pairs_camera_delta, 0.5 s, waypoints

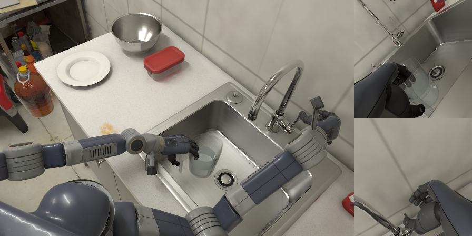R 390 -10 861, -5 -34 94, 100 1 6, 34, tips 15 22 125, 21 71 125, 4 71 125, -13 72 122, -27 74 110. L 34 148 1064, 30 53 79, -92 38 10, 50, tips 15 -12 124, 20 -80 126, 4 -73 126, -13 -75 122, -27 -85 109. Camera 1783, 4 -62 -78

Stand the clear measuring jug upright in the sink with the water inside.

R: position x=-1 y=+0 z=-1 grip=+1 thumb thumb_x=+0 thumb_y=-1 thumb_z=-1 middle middle_x=+0 middle_y=+0 middle_z=+0 ring ring_x=+0 ring_y=+0 ring_z=+0 little little_x=+0 little_y=+0 little_z=+0 | L: position x=+0 y=-10 z=-13 rotation rx=+0.1 ry=+0.2 rz=-0.1 grip=+32 thumb thumb_x=+0 thumb_y=+14 thumb_z=+0 index index_x=+1 index_y=-15 index_z=+0 middle middle_x=+0 middle_y=-21 middle_z=+0 ring ring_x=+0 ring_y=-20 ring_z=+0 little little_x=+0 little_y=-15 little_z=-5
